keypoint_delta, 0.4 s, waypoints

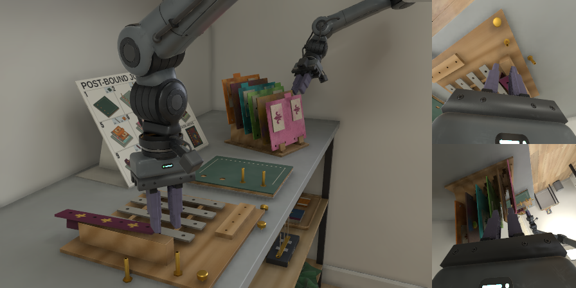R 291 223 1374, -42 63 -65, 71 -21 -67, 19. L -87 318 591, 0 100 0, -90 0 -44, 24. Base. Camera 1220, 0 29 96, 100 1 0

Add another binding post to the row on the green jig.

R500499500500501500500501500 L502497496500500499500500499 B500500500
